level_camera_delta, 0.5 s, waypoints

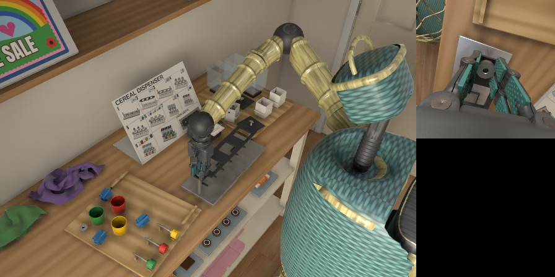R 3 1089 1011, -1 100 0, -83 0 56, 26. Base. Camera 1229, 2 67 74, 100 -3 0

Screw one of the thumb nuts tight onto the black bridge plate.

R499500500499615499491 B500500500
